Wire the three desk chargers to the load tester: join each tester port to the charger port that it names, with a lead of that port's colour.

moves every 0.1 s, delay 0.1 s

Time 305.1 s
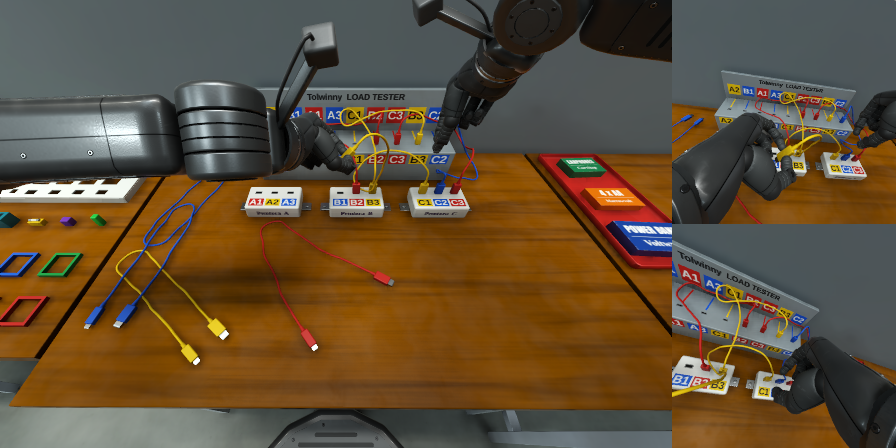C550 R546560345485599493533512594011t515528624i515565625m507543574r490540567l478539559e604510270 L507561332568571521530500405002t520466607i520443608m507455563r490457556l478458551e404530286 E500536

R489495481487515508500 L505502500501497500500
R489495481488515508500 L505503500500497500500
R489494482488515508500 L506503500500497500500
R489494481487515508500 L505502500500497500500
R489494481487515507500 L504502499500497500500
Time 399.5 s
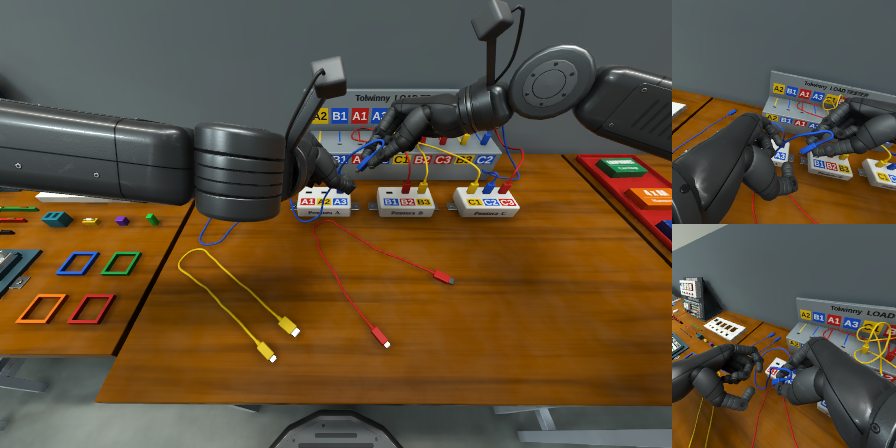C550 R516560334432569475470504595000t512537625i518555627m506545563r490543556l478541551e616535272 L505565330564571529541500409015t517474607i517432608m506457574r490460566l479461559e407521284 E500536

hold
hold
hold
R499499500496504498500
R499499500492509496500 L500499499501499500500
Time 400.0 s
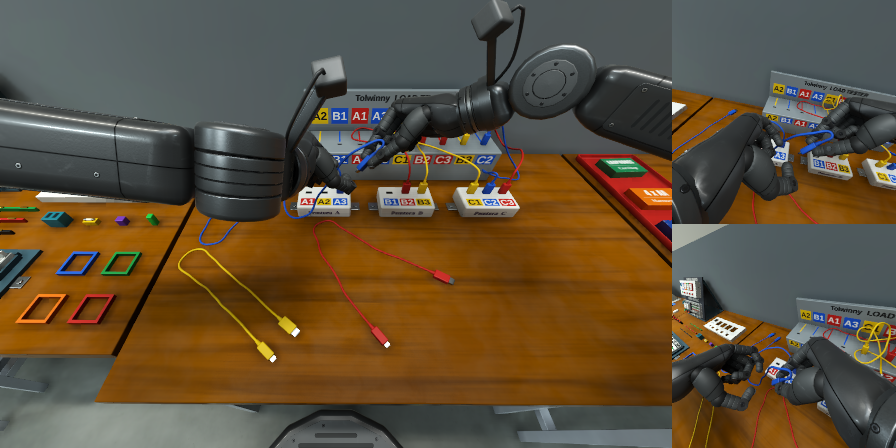C550 R516560334432569475470505595000t512537625i518555627m506545563r490543556l478541551e616535272 L505565330564571529541500409015t517474607i517432608m506457574r490460566l479461559e407521285 E500536

R499499500488512494500
R499499499487514494500 L500499499501499500500
R499499499486514494500e487477503
R499499499486515494500 L500498499501499500500
R499499500485515494500
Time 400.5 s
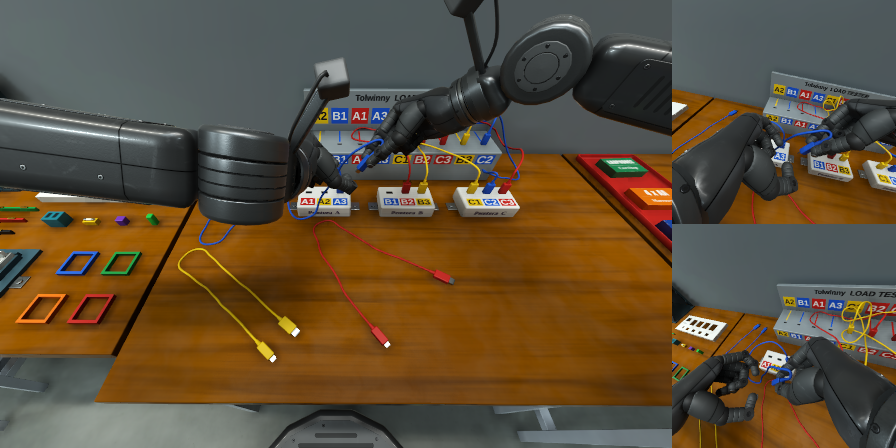C550 R516560334433569475491526596000t512537625i518555627m506545563r490543556l478541551e613527272 L505565330564571531542501409015t517474607i517432608m506457574r490460566l479461559e408521285 E500536

R499499500485515494500 L500498498501498500500
R499499500485514493500
R499500499485514493500
R499499500485515493500 L500498499501499500500
R500499500485515494500 L500498499501498500500
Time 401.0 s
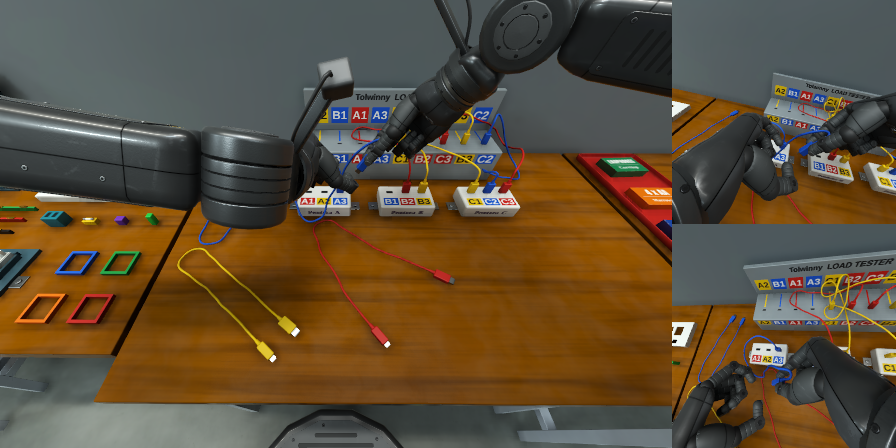C550 R516560334433570474518549585000t512537625i518555627m506545563r490543556l478541551e606518274 L505565330563570533544502410015t517474607i517432608m506457574r490460566l479461559e409521285 E500536

R499499500486515494500 L500498499501498501500
R500500499486515494500
R499499499485515493500 L500499499501499500500
R499499500485515493500e477488507 L500499499501499500500
R499499500485514493500
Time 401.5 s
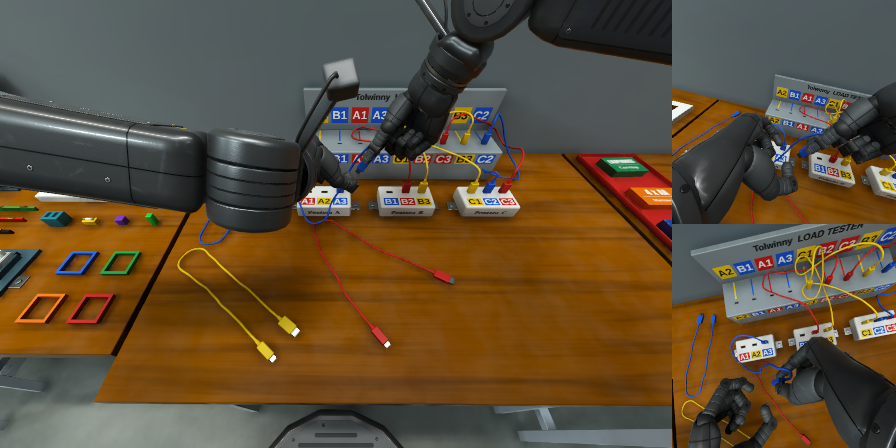C550 R516560335434570473543564564000t512537625i518555627m506545563r490543556l478541551e597513277 L505564330562570535546504412015t517474607i517432608m506457574r490460566l479461559e410520286 E500536

R500499500485514494500 L500498499501499500500
R500499500485515494500
R500500500486515494500
R499500499486514494500 L501499499500499500500
R499500499487513494500
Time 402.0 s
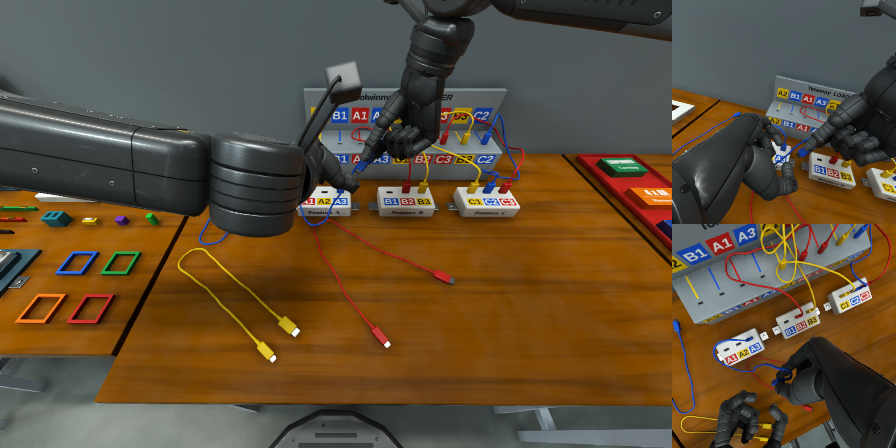C550 R516560335434570472562571534000t512537625i518555627m506545563r490543556l478541551e587509281 L505564330561570537547504412015t517474607i517432608m506457574r490460566l479461559e411520286 E500536

R500500499488512495500
R500499500490510496500 L500498499
R500499499493507497500 L500498499501500501500
hold
R500499499
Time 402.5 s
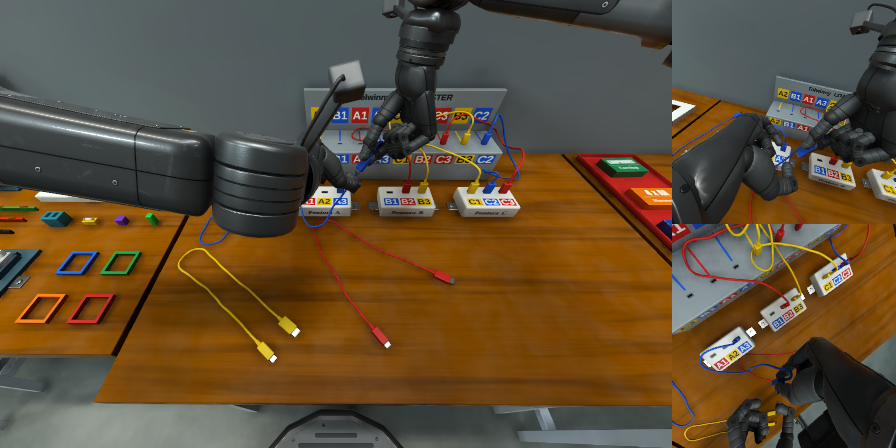C550 R516560335435570471570570511000t512537625i518555627m506545563r490543556l478541551e580510284 L506564330561570537548505413015t517474607i517432608m506457574r490460566l479461559e412520286 E500536

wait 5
R501499499
L501499499
hold
hold
hold
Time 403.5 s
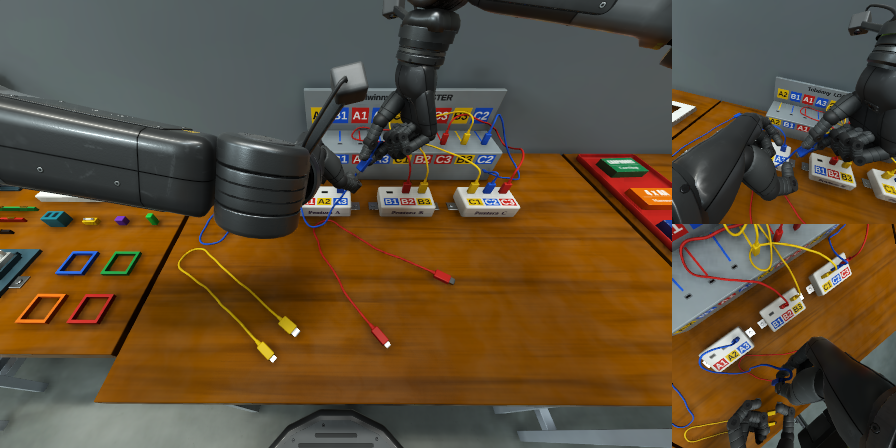C550 R516560335435570471570570511000t512537625i518555627m506545563r490543556l478541551e580510285 L506564330560570538548505412015t517474607i517432608m506457574r490460566l479461559e412520286 E500536

L507497502499498499500
L515496506498497498500e516496506
L519498508498497498500
L516501508
L512504506500499499500
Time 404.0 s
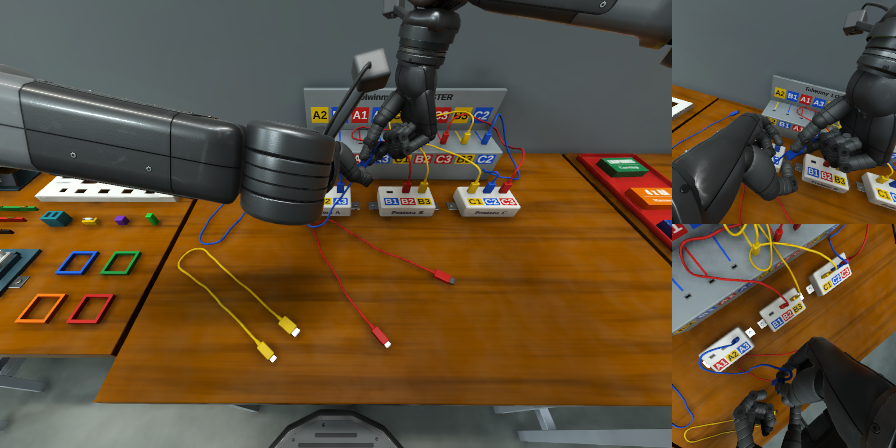C550 R516560335435570471570570511000t512537625i518555627m506545563r490543556l478541551e580510284 L511564332561570538551503414015t517474607i517432608m506457574r490460566l479461559e417518288 E500536

L509504505
L506503503
hold
hold
Lt500498500i500503500
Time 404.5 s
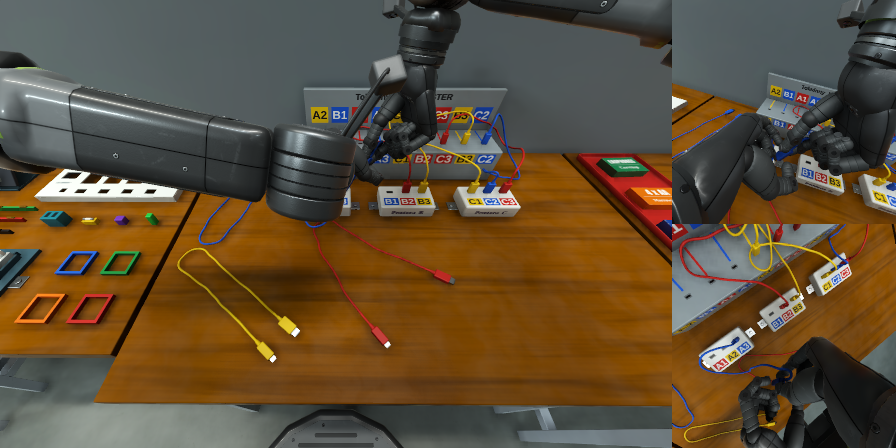C550 R516560335435570471570570511000t512537625i518555627m506545563r490543556l478541551e580510284 L514565334561569538551502414015t517474607i517432608m506457574r490460566l479461559e422520290 E500536

Lt500496500i500505500
Lt500496500
Lt500496500i501505500
Li501505500
Lt500498500i501505500
Lt500498500i500505500
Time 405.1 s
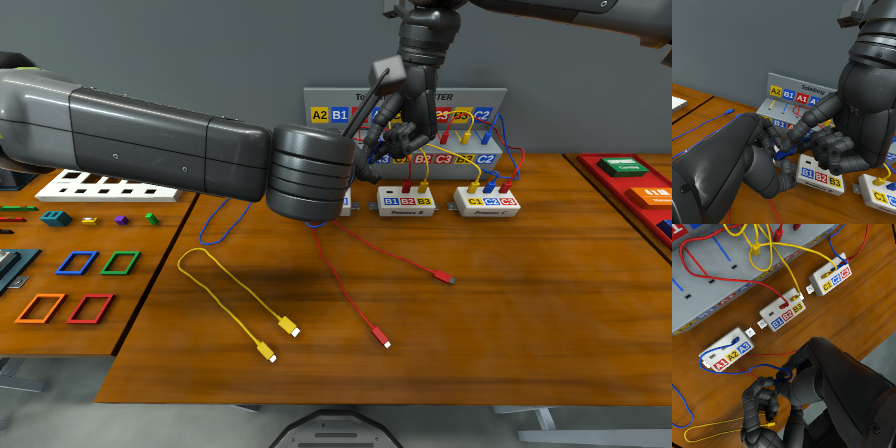C550 R516560335435570471570570511000t512537625i518555627m506545563r490543556l478541551e580510284 L514565334561569538551502414007t517469607i518439608m506457574r490460566l479461559e422520290 E500536

Lt500497500i499500500
Lt500497500i500499500
Lt500499499i500501499
Li501505498m500500499
Lt501497498i501507497m500500497r500500497l500500498
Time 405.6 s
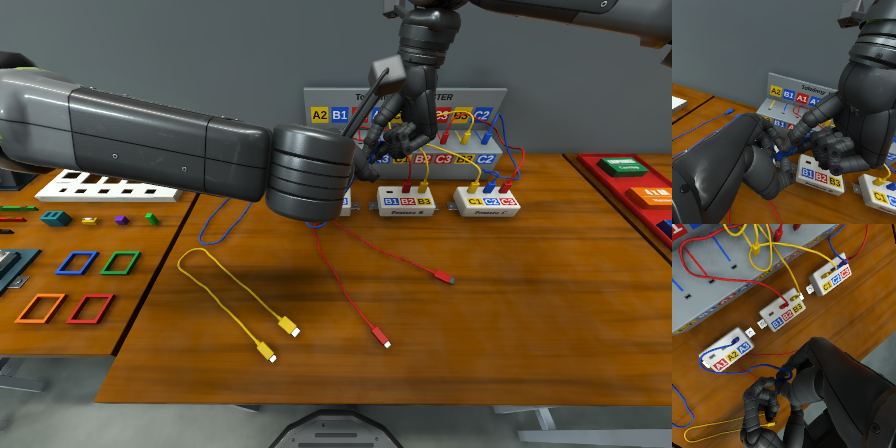C550 R516560335435570471570570511000t512537625i518555627m506545563r490543556l478541551e580510284 L514565334561569538551502414003t517466607i518440608m506457574r490460566l479461559e421520290 E500536

Lt501495497i502508496l501500497
Rt504510497i500489496m500500503r500499502l500500501 Li501507497m500500497r500500497
Rt504499499i499501499m500499507r500499504l501498505 Lt500494498i501507497m500500497r500500497l501499497
Rt503493500i498509499m500500508r500498508 Lm500500497r500500497
Rt503492500i498510499m500500506r500499505l501498507 Lm500500497r500500497l500500498
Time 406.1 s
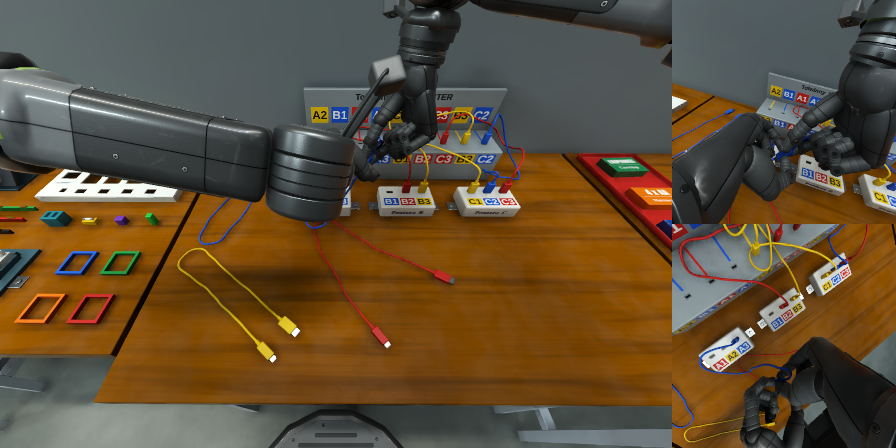C550 R516560335435570471570570511000t512536625i517556627m506544566r490542558l478541552e580510284 L514565334561569538551502414002t518466606i518442608m507456570r490460562l479461556e421520290 E500536

Rt502492500i498509499m500500502 Lm500500497r500500497l500500498
Rt500496500i499504500m500500502r500500502l500500503
Rt500499500m500500502r500500502 Lm500500497r500499498l500499498
R501498497i500499500
R504496492m500500502r500499501e504495496
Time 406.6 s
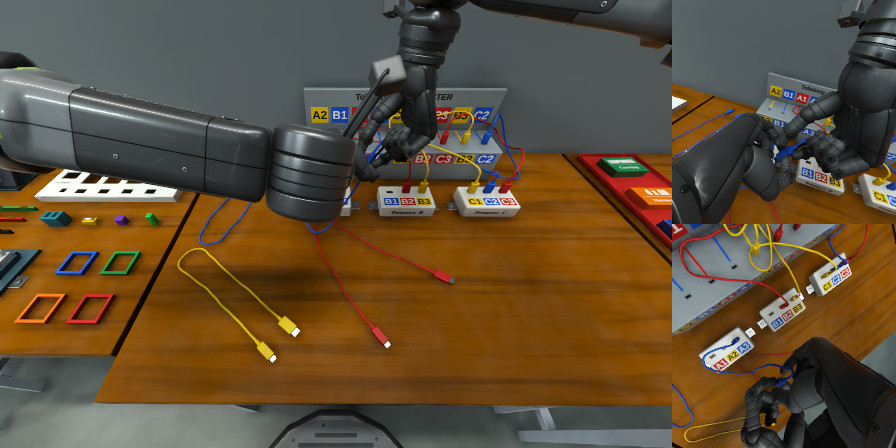C550 R516560335435570471570570511012t515528625i515566626m506544573r490541565l479539559e580510284 L514565334561569538551502414002t517466606i518442608m507456566r490460558l479460553e422520290 E500536

R507493487r500499501 Lm500499498r499499499l500499499
R509492485501498501500
R510493485502496501500r500500501
R509496490505492502500 Lm500499499r500499499l500499499
R507498494507488502500
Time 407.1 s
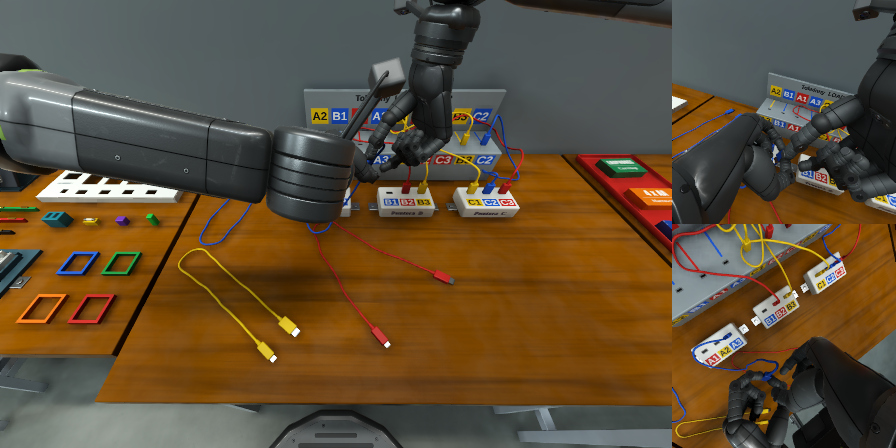C550 R520558330435570471569571514011t515528625i515565625m507544574r490540566l479539560e585508281 L514566334561569538551502414002t517466606i518442608m507455563r490459557l478459552e422520290 E500536

R505500496508487502500
R504499497508487502500
R504499497506490502500
R503499498504492501500
R501499498502496501500
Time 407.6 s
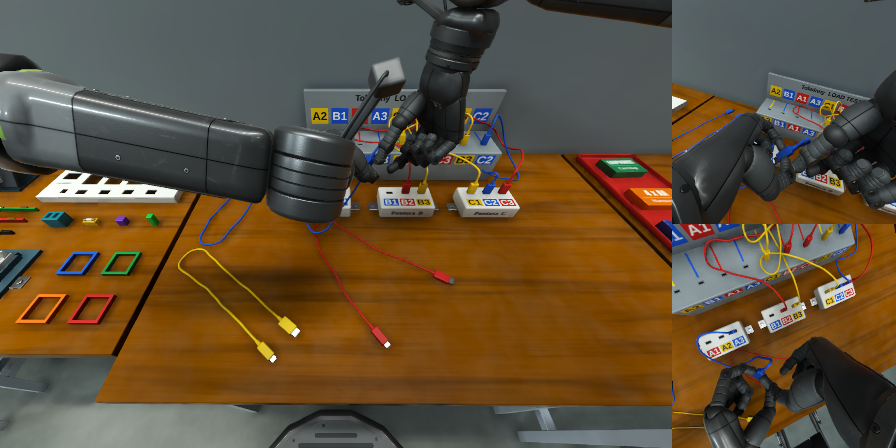C550 R522558329438571467562570535011t515528625i515565625m507544574r490540566l479539560e591508278 L514566335561569538551502414003t517466606i518442608m507455563r490458556l478458551e421520290 E500536

R500499499
hold
hold
R494501505500498500500t500504499i500497499
R489503510499496499500t500508498i501493498m500500498r500500498l500500499
R486504513498495499500t500503500i500498500m499500500r499500500l501500500
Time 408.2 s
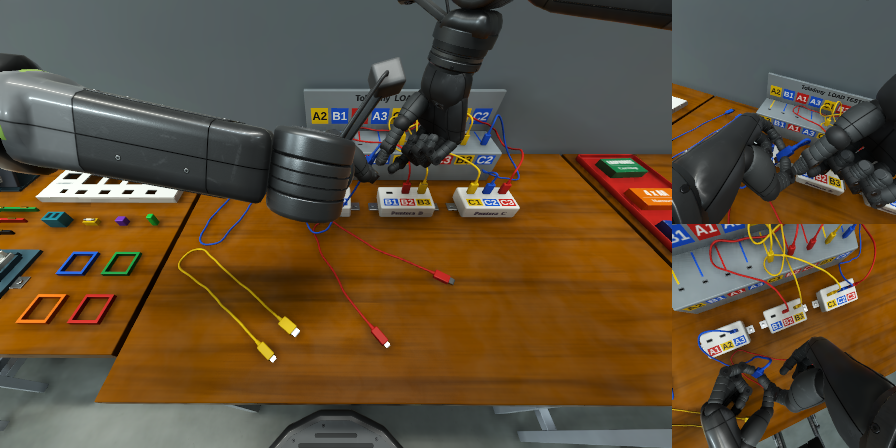C550 R522559329439571466560570538010t515529625i515564625m507544574r490540566l479539560e592509279 L514566335561569538551502414003t517466606i518442608m507455563r490458556l478458551e421520291 E500536

R487503511t500505499i500496499m500500499r500500499l500500499e480503511
R488503509499498500500t501508498i501493498m500500497r500500497l500500497e484503508
R491501506t500497501i500502501m500500501r500500501l500500501e487501506
R494500503
Rt500493502i499506502m500500502r500500502l500500502
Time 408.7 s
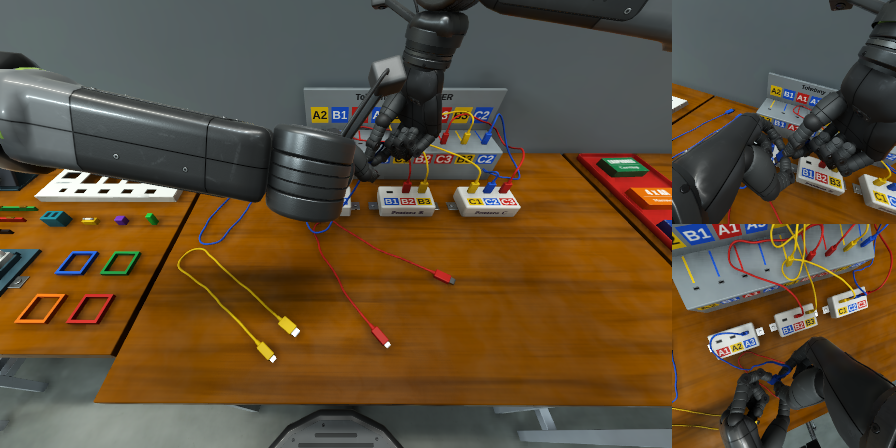C550 R517560334441571461559571539000t515536623i516558624m506544572r490540564l479539558e583510283 L514565334561569538551502414003t517466606i518442608m507455563r490458556l478458551e422520290 E500536

Rt499497500i499502500m500500501
Rt500504500i500497500
Rt500508500i501494500
Rt500506500
Rt500506500i501494500
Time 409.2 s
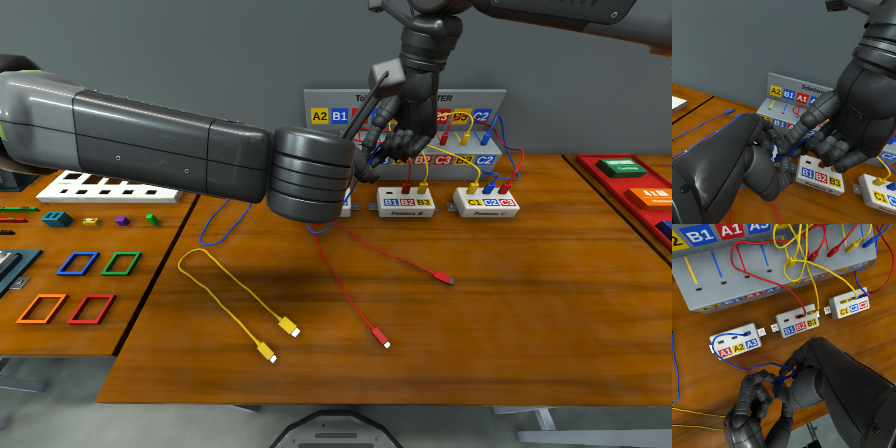C550 R516561335441571461559571539003t515534625i516561626m506544574r490540566l478539560e583511284 L514566335561569538551502414003t517466606i518442608m507455563r490458556l478458551e422520290 E500536

Rt500501500i500494500
Rt500503499i500497499
Rt500510497i501491497m500500499l501500499
Rt501515496i502487496m500500497r500500497l501500497
Rt502517495i503484495 Lt501496498i501506497r500499500
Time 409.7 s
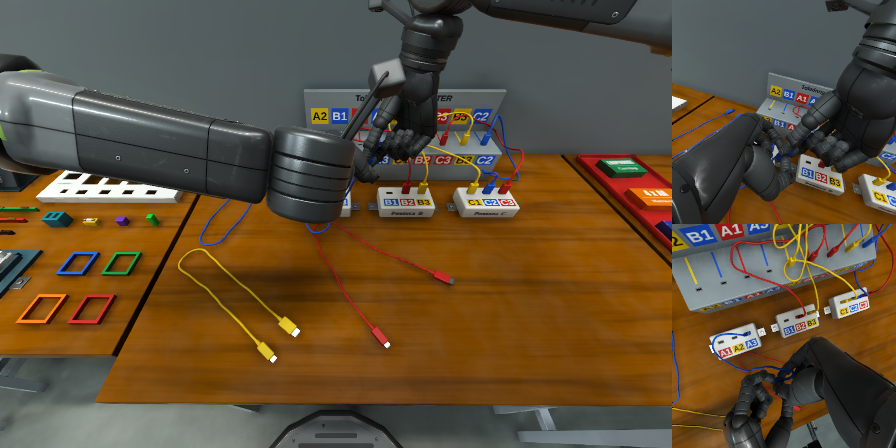C550 R516561335441571461559571539000t515536625i516557626m506544574r490540566l478539559e583511284 L514566335561569538551502414003t517466606i518442608m507455563r490458556l478458551e422520290 E500536

Rm500500497r500500497l501500497 Lt500499499i500502499
Rm500500497r500500497l501500497 Lt500501500i500499500r500501500
Rm500500497 Lt500502500r500501500
Rm500500497r500500497l500500498 Lt500502500i500498500
Rm500500497r500500497l500500498 Lt500503500i500497500
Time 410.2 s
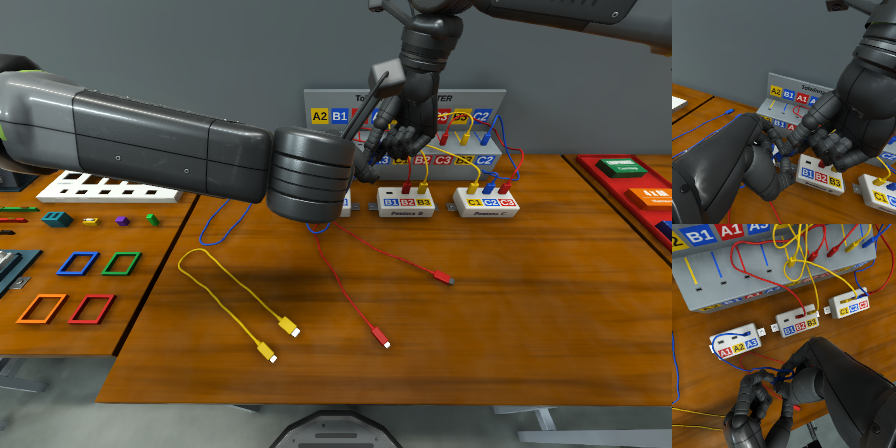C550 R516561335441571461559571539000t515538625i517556627m506544569r490540561l479539555e583511284 L514566335561569538551502414004t517467607i518441608m507455563r490458556l478458551e422520290 E500536

Lt500506500i499493499m500501502r500500501l500501501
Rm500500497r500501498l500501498 Lt500506500i499492499m500501505r500502503l501503503
Lt500504500m500501506r500501506l501503504
Rm500500497r500501499 Lm500500506r500501504l501501505
L499498498m500500506r500500503l500500503
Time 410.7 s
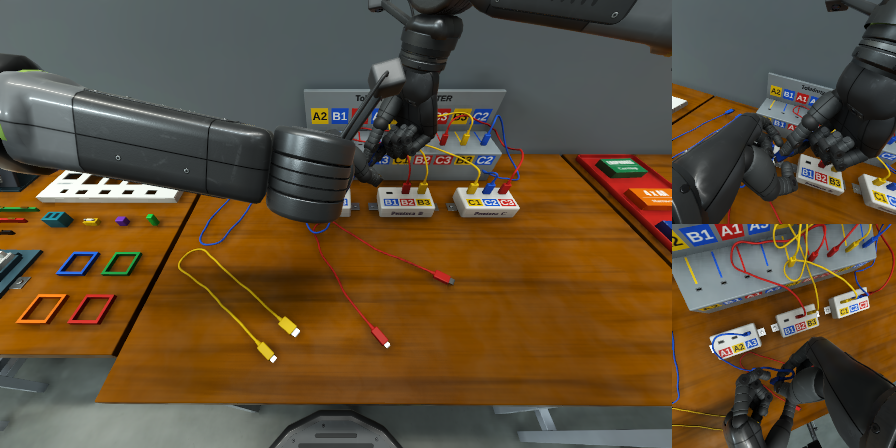C550 R516561335441571461559571539000t514538625i517556627m506544565r490540558l479540552e583511284 L514566335561569538551502414015t517474606i517433607m507456567r490460559l478460553e422520290 E500536

Rm500501498r499501499l500501499 L494495496m500501505r500500502l500500502
L489493492r500500502l500500502
L484494490r500500502
Rr500501499l500501500 L482498488r500500502l500500502
L483501490m500500501r500500502
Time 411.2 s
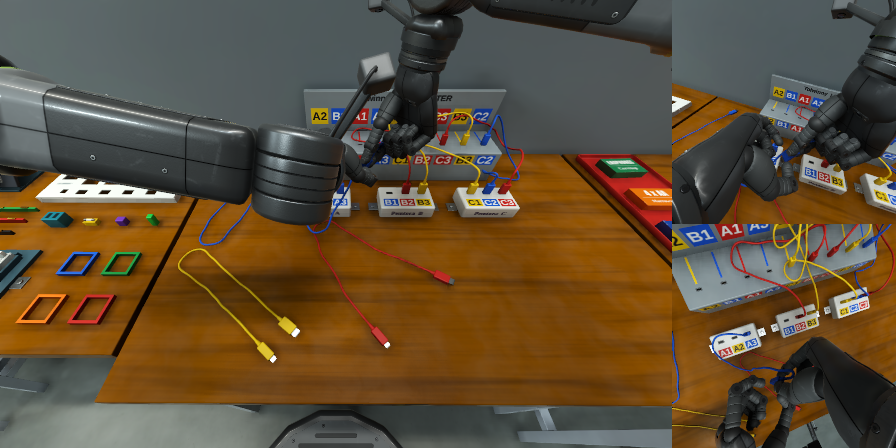C550 R516561335441571461559571539000t514538625i517556627m506545563r490541557l478541551e583511284 L511564332561569538551502414015t517475606i517432607m507457574r490460564l478461558e418520289 E500536

L487503491r500500502e488501495
L492503494l501500501e494498496
Le497499498
hold
hold
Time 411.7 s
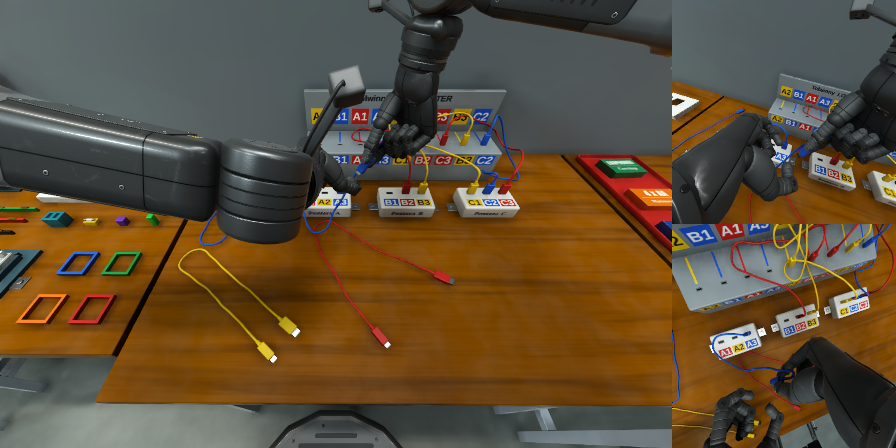C550 R516561335441571461559571539000t514538625i517556627m506545563r490542556l478542551e583511284 L506565329561569538551502414015t517475606i517432607m507457574r490460566l479461560e413519287 E500536

hold
L500499499
hold
R501495502502499499500 L499499499500501500500
R502488508504496498500 L496498499500502500500
R503478516507492495500 L494497500500504500500
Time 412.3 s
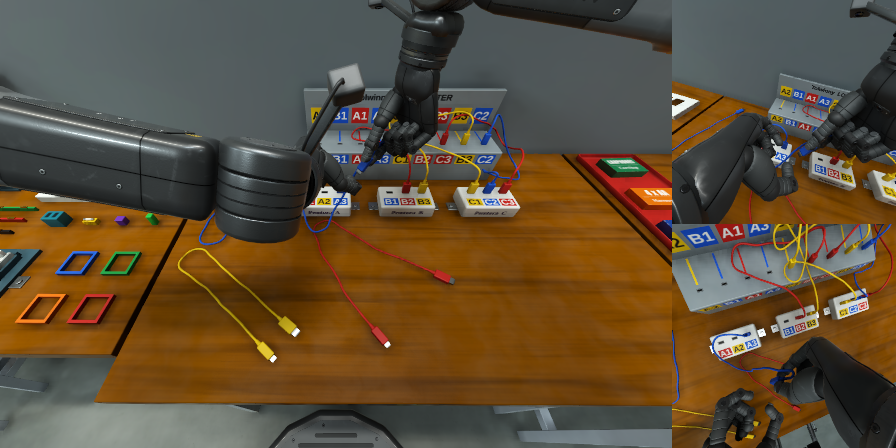C550 R516560335442572461559570541000t514538625i517556627m506545563r490542556l478542551e582510284 L505565329561569538551502414015t517475606i517432607m507457574r490460566l479461560e413520286 E500536

R505471523510488493500 L492497500500504500500
R505466527512486492500 L491497500500505500500
R507464529512486491500 L490497500500506500500
R507465528512486491500 L489496501499506500500
R507468529513485491500e467494501 L488496501499507500500
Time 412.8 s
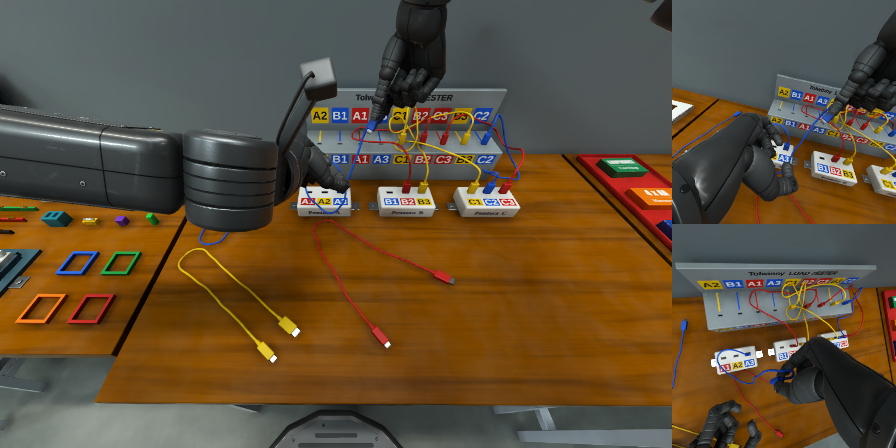C550 R520546348459584464556554563000t514538625i517556627m506545563r490542556l478542551e572507285 L502564329564570533544502410015t517475606i517432607m507457574r490460566l479461560e406521284 E500536

R506473528513485491500 L487495501499507500500
R507478528513485491500 L487495501500508501500
R507483528513485491500 L487495501500508501500e481503486
R508489529513485491500 L487496502500508500500e480503485
R508492529513485491500 L487496502500508500500
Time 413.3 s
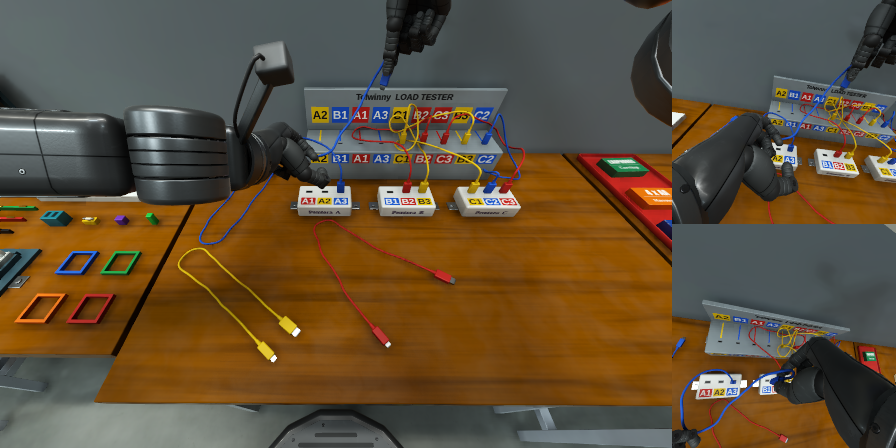C550 R524536362480595475544531584000t514538625i517556627m506545563r490542556l478542551e559506286 L496562330567570524532501405015t517475606i517432607m507457574r490460566l479461560e396523278 E500536

R508495528513486492500 L487495502500508500500
R507497528513486492500 L487496501499508500500
R508499528513485491500 L487495501499508500500
R507509526513486491500 L488495501500508500500
R507525523512488493500 L489495501500508500500
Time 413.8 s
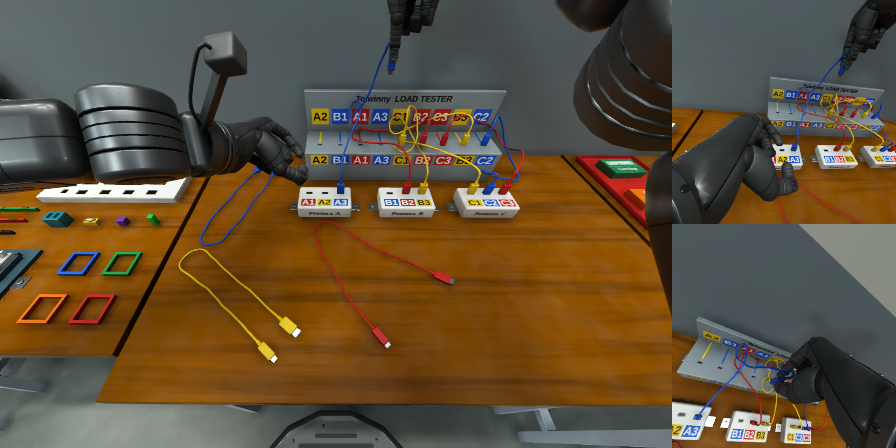C550 R528535377499600492524508597000t514538625i517556627m506545563r490542556l478542551e553510288 L489562331570571514519500402015t517475606i517432607m507457574r490460566l479461560e388526271 E500536

R506544516508491495500e529508503 L490496501500507501500
R504555509504495498500 L491496501500506501500
R502559502 L492496501500505500500
R500557499e520521509 L493496500500504500500
R501548498501500500500 L495497499500504500500
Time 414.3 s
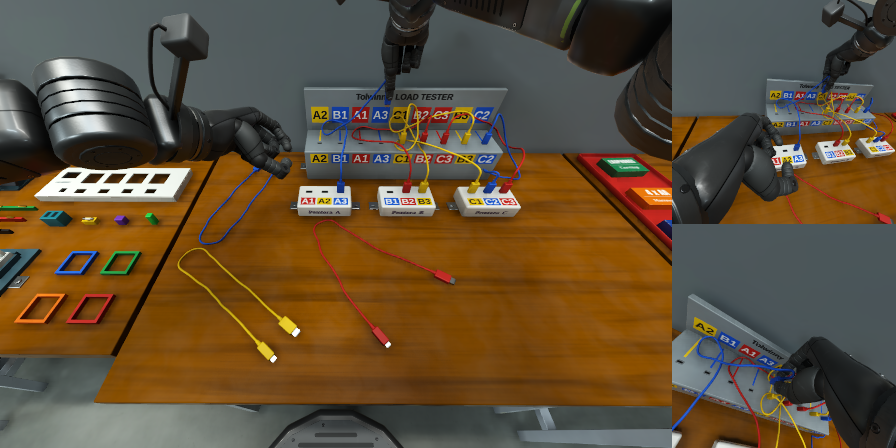C550 R530557383505600502514498599000t514538625i517556627m506545563r490542556l478542551e564513290 L484559331570571507509500400015t517475606i517432607m507457574r490460566l479461560e383528266 E500536

R501537499 L496498500500503500500
R501523499 L497498500500503500500
R500512499
L499499499
hold
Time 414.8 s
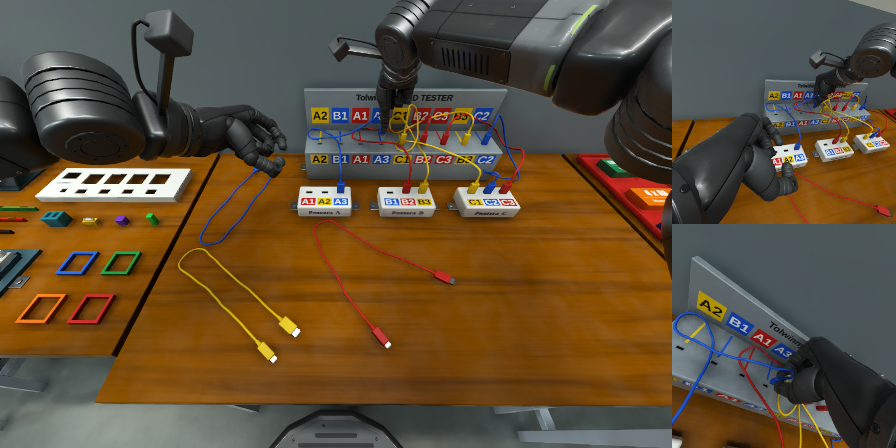C550 R530571384505600502514497599000t514538625i517556627m506545563r490542556l478542551e569520292 L482559332571571503504500400015t517475606i517432607m507457574r490460566l479461560e382529264 E500536

hold
hold
R501499499
hold
L502499499
R502499499
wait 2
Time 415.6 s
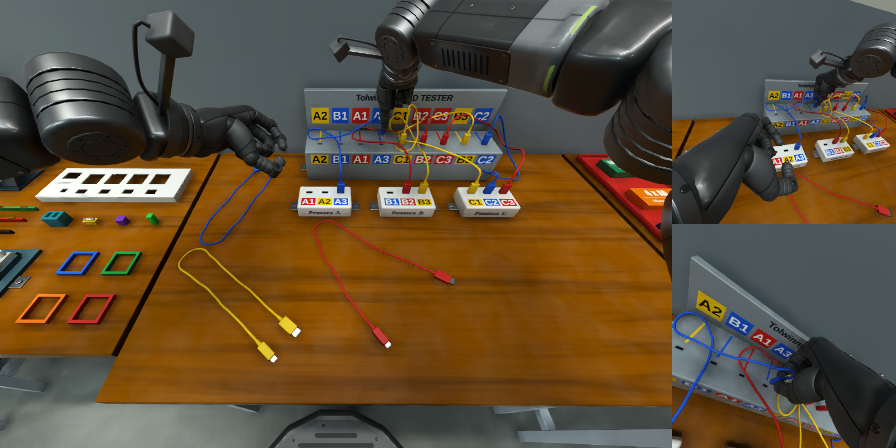C550 R530572384505600502514497599000t514538625i517556627m506545563r490542556l478542551e569520292 L482559332571571503504500400015t517475606i517432607m507457574r490460566l479461560e382529265 E500536

hold
R501503498499501502500
R501508499498503503500
R502510499497503503500
R502509499498502502500
R501507499499501501500
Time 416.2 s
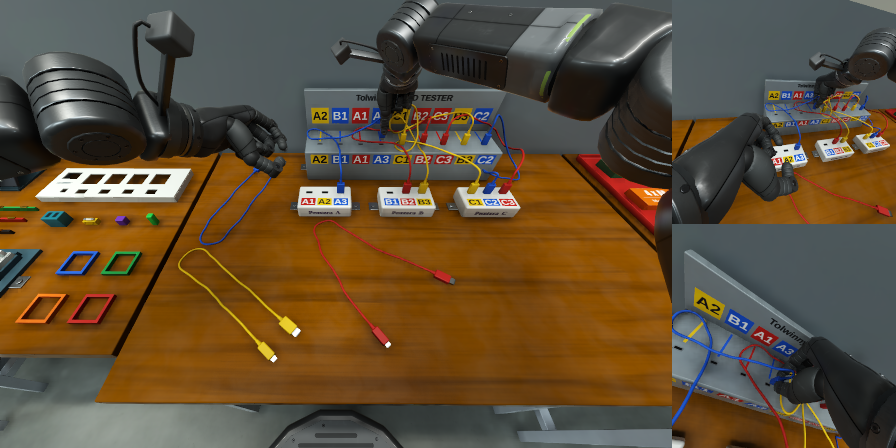C550 R530574384503600500517500599000t514538625i517556627m506545563r490542556l478542551e569522293 L482559332571571503504500400015t517475606i517432607m507457574r490460566l479461560e382529265 E500536

R501506499
R501505499
R501504498
R501504498
hold
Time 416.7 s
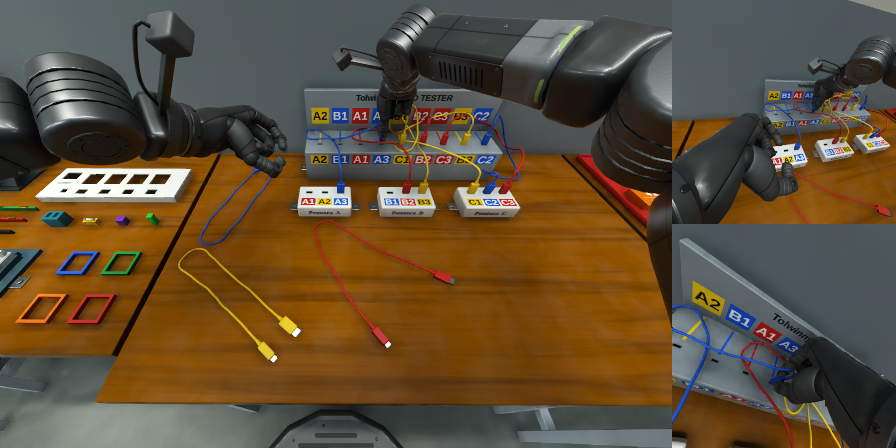C550 R530577384502600499518501598000t514538625i517556626m506545563r490542556l478542551e570523294 L483559332571571503504500400015t517475606i517432607m507457574r490460566l479461560e382529265 E500536

hold
R501503499500501500500t503523491i503478490m500500501r500501500
Rt504529487i504472486
Rt504530487i505472486
R501503499499501500500
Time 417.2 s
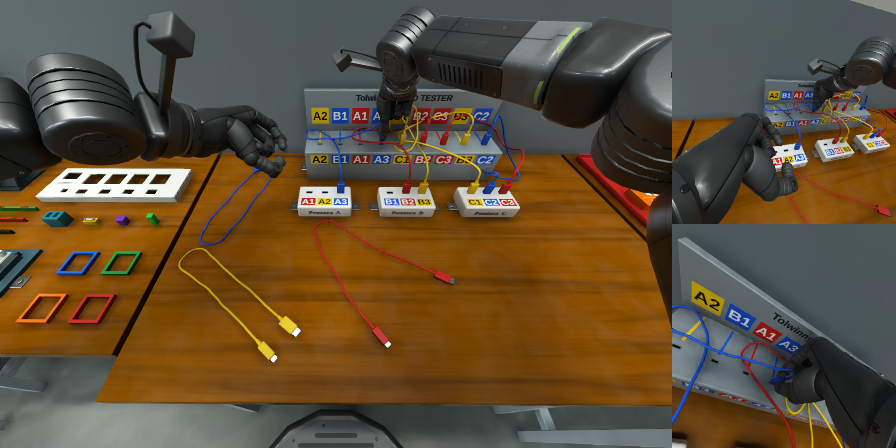C550 R530577384501600500518500598000t513538625i516555626m506545563r490543556l478542551e570523294 L482559332571571503504500400015t517475606i517432607m507457574r490460566l479461560e382529265 E500536

Rm500500499
R501504498
R501505498
R501507498500501499500
R502509498500502499500
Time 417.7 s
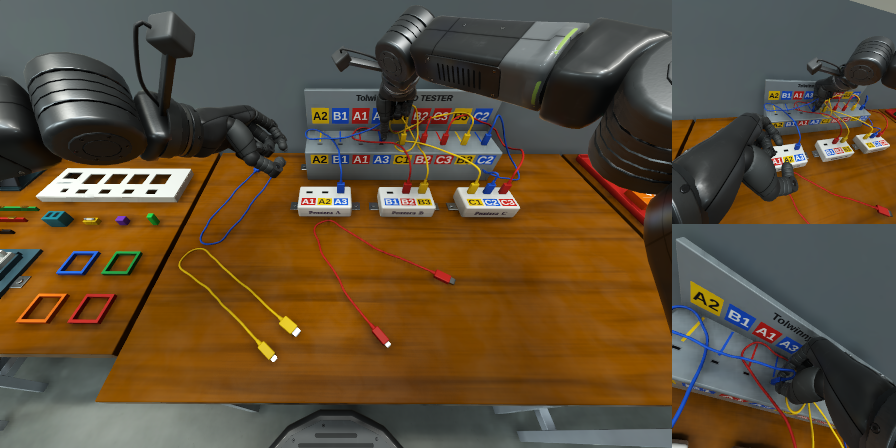C550 R530577384501600499519501598000t512538625i516555626m506545563r490543556l478542551e569523294 L483559332571571503504500400015t517475606i517432607m507457574r490460566l479461560e382529265 E500536

R501512498
R502514498499501500500
R502516498499501500500
hold
R501512498
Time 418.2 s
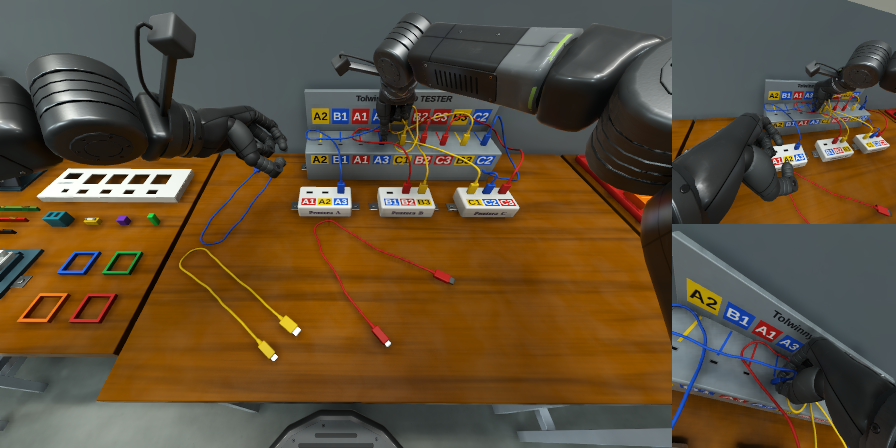C550 R530579385501600500522499598000t511538625i516555626m506545562r490543556l478542551e569524295 L483559332571571503504500400015t517475606i517432607m507457574r490460566l479461560e382529266 E500536

hold
hold
R501509498
R501507497
R502507497
R503507497
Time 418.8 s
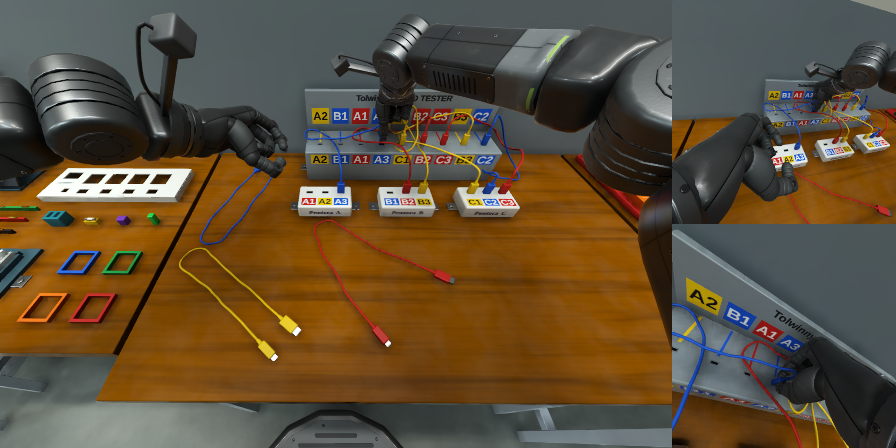C550 R530579385502600500522499598000t511538625i516555626m506545562r490543556l478542551e569524295 L483560332571571503504500400015t517475606i517432607m507457574r490460566l479461560e382529266 E500536

R502507500
R501507502
R500507499
R500507496
R502507495
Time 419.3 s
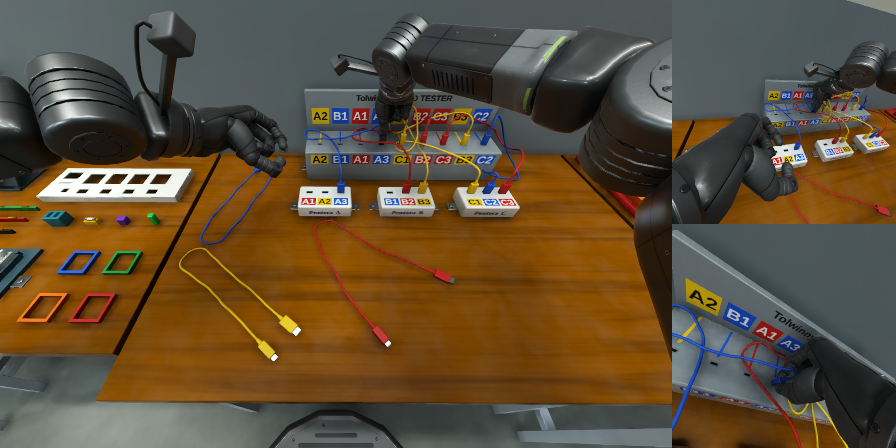C550 R530579385502600500522500598000t511538625i516554626m506545562r490543556l478542551e568525295 L483559332571571504504501400015t517475606i517432607m507457574r490460566l479461560e382529266 E500536

R503507496
R503507499
R502507502
R501508499
R500508496
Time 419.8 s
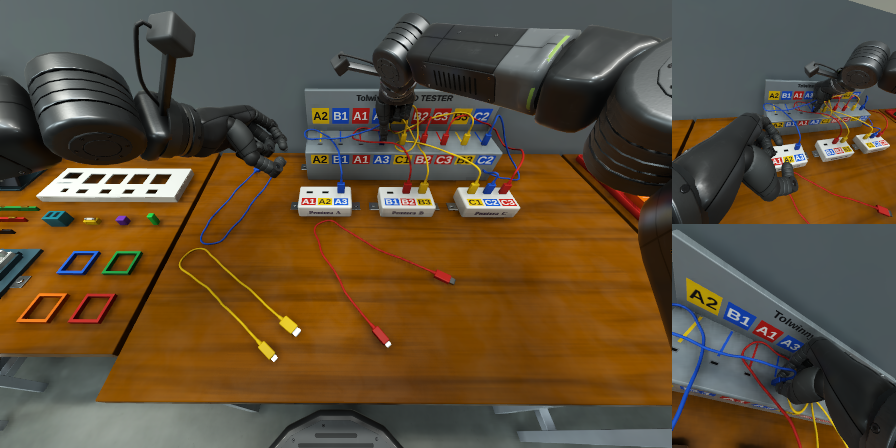C550 R530579385502600500522500598000t511538625i516555626m506545562r490543556l478542551e569525295 L483559332571571503504500400015t517475606i517432607m507457574r490460566l479461560e382529265 E500536

R502508495
R503508497
R503508500
R502508502
R502508500
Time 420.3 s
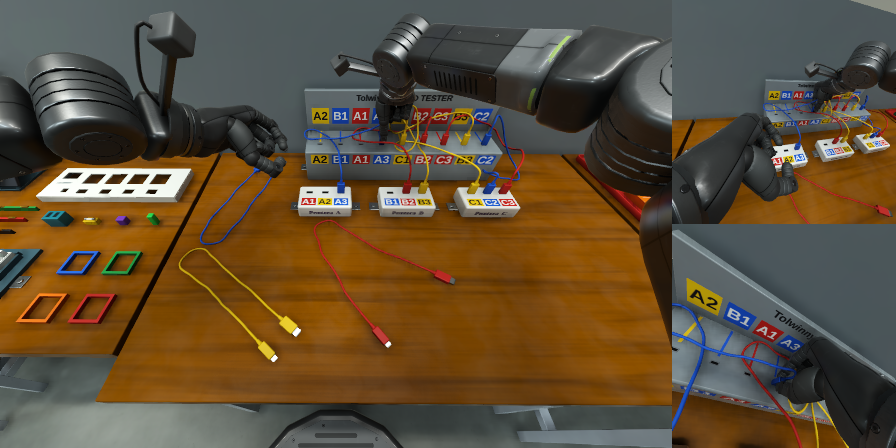C550 R530579384501600500522500598000t511538625i516555626m506545562r490543556l478542551e569524295 L483559332571571503504500400015t517475606i517432607m507457574r490460566l479461560e382529265 E500536

R502509498
hold
hold
hold
R502505498t507527489i505476489
R502502498t506524491i504478491
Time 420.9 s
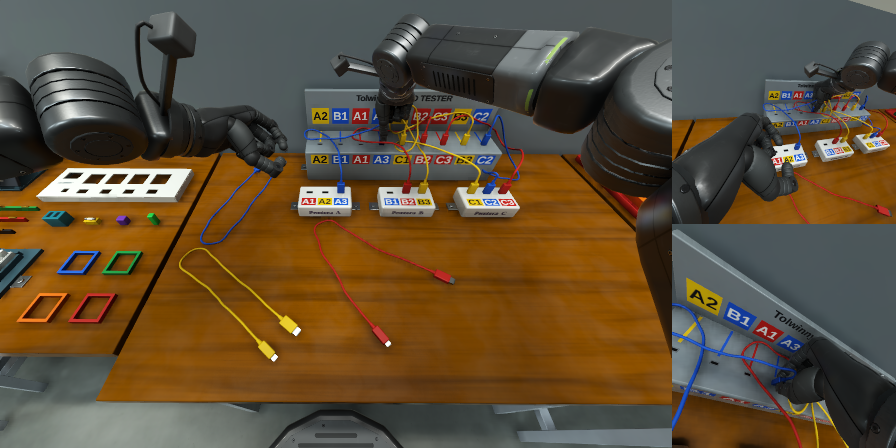C550 R530579385502600500522499598000t511538625i516555626m506545562r490543556l478542551e569525295 L483559332571571503504500400015t517475606i517432607m507457574r490460566l479461560e382529265 E500536

R501499498t506522492i504480492
R501496498t505521493i503482493
Rt505520493
Rt505519493i503483493
Rt505518494i503483494
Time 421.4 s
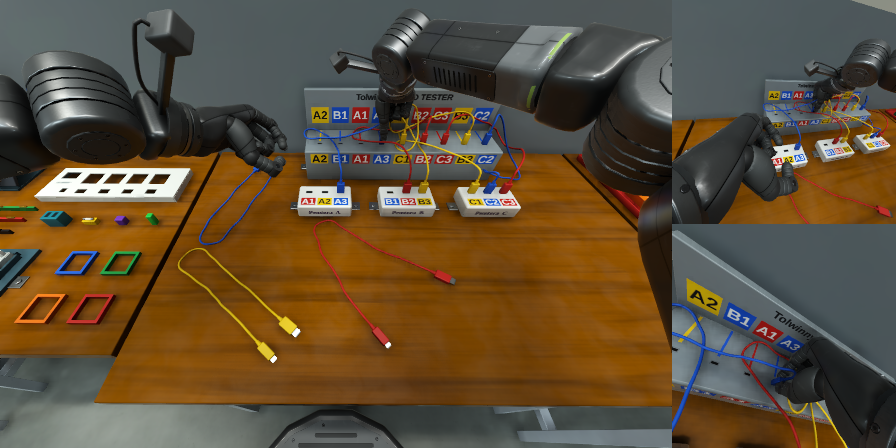C550 R530578384502600499522501598000t512538625i516555626m506545562r490543556l478542551e569524294 L483559332571571503504500400015t517475606i517432607m507457574r490460566l479461560e382529264 E500536

Ri503484494 L501499498
R502497499
hold
R501497499t504517494
Ri502485494
R501498499t504511496i501490496m500500502r500499502l501499501
R501500498t503500498i499501498m500499507r500497504l500499503
Rt503493499i499508499m500500507r500499506l500498504
Rt503492499i499509499m500499509r500499504
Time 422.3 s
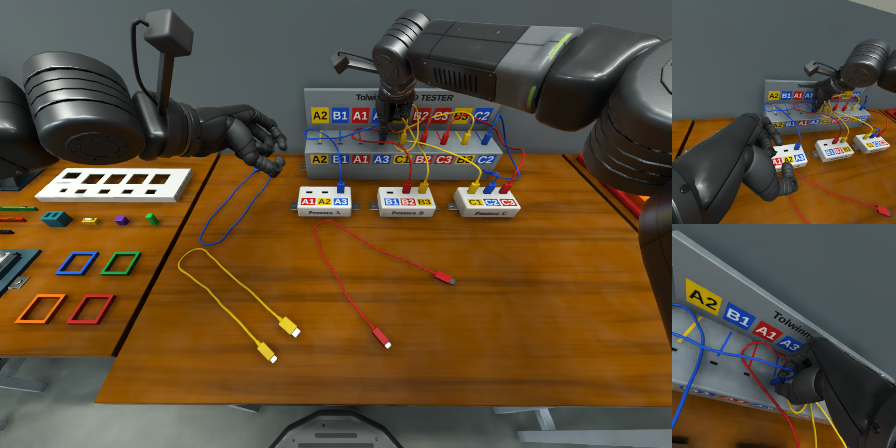C550 R530579384502600499522500598000t513537625i516556626m506545565r490541558l478541552e569524294 L483559332571571503504500400015t517475606i517432607m507457574r490460566l479461560e382529264 E500536

Rt502492500i499509500m500499507r500500503l501498504
R501500499t500496500i499504500m500499506r500500502 L500500499499499500500
R501494500m500500505r500500502l501499503 L496499497496497501500
R501485499i500499500r500500502 L491497495492495502500e499492495
R500474499t500501500m499501502r500500502 L485495494489493502500
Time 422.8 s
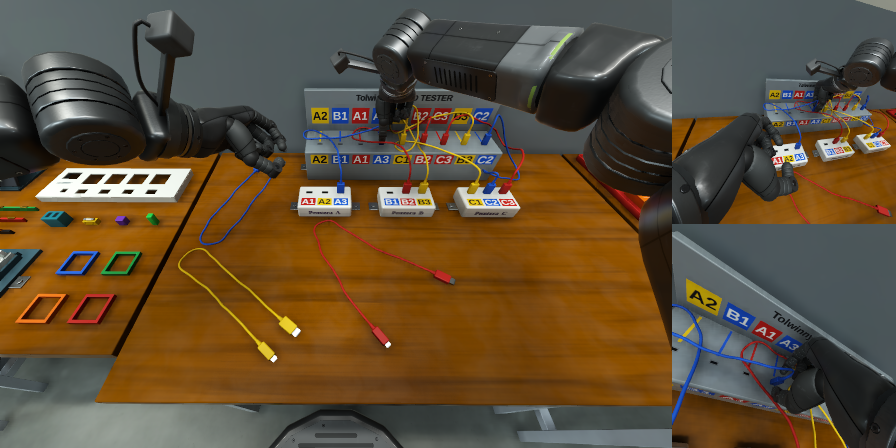C550 R530578384502600499522500598011t515528624i515566625m507543575r490541564l479539558e569524294 L482559332570571503506499400015t517475606i517432607m507457574r490460566l479461560e382529264 E500536

R502466497m499500499l500501501e494487496 L482495493487492503500e500495496
R508460491500496500500m500500498e506482492 L480496492485491503500e499493494
R517460483500492500500e524480486 L480496492484490503500
R530472471500486500500m500500498e549483480 L480496492484490503500
R540487462500482501500e565489474 L480496491484490504500
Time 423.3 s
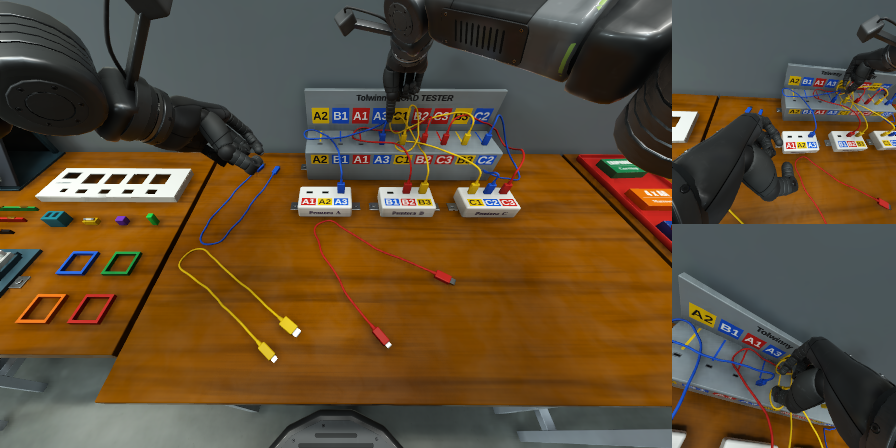C550 R533563381502600499517500598010t515529624i515565625m506543575r490541566l479539559e572517291 L473558328567574497520478405015t517475606i517432607m507457574r490460566l479461560e381525261 E500536

R545497458499479501500 L480496492485490504500
R545501457499478501500 L479496492484490503500
R544502457499478501500 L479496492484490503500
R544502456500478501500 L478496492484490503500
R544502456500478501500e552519461 L478495492485490504500
